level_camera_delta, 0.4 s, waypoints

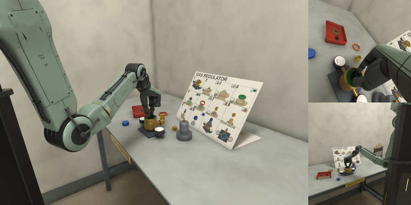R -40 330 847, 1 100 2, 46 -2 89, 6, tips 20 39 149, 21 75 150, 8 54 76, -13 52 68. Base. Camera 1235, -2 31 95, 100 6 0

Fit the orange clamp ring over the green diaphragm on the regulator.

R507473522500500500517t500486500i499513500m500498507r500497508 B500500500
